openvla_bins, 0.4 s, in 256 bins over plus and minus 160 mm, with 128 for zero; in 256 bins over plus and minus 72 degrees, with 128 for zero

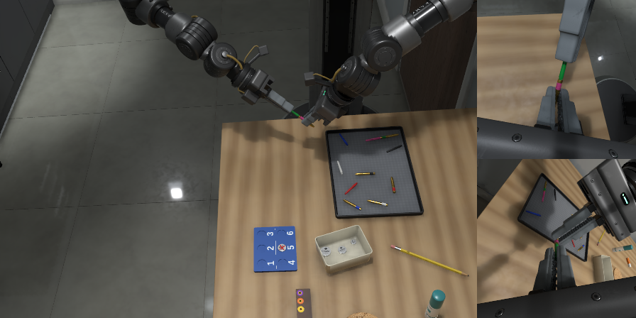R 124 -131 1366, 82 55 18, 26 -8 -96, 4. L 178 -101 1369, -45 40 80, 37 -73 58, 6. Camera 1106, -10 -65 -75

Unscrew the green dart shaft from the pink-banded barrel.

128 128 128 59 82 113 0 128 128 128 128 128 128 0
